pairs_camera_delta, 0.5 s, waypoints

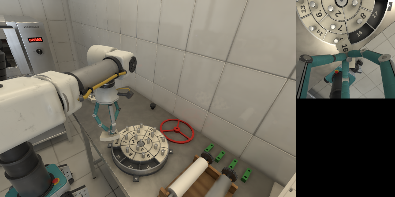R -156 127 587, -7 86 51, -51 41 -76, 6, tips 0 -5 198, 12 5 200, -9 5 199. Base. Camera 543, 7 -86 -51

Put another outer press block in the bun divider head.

position x=+34 y=+25 z=-32 rotation rx=-4.1 ry=+48.5 rz=+28.5 grip=-6 thumb thumb_x=+0 thumb_y=+1 thumb_z=+0 index index_x=-20 index_y=-3 index_z=-7 middle middle_x=+17 middle_y=-2 middle_z=-6 | base forward=+0 left=+0 turn_left=+0.0
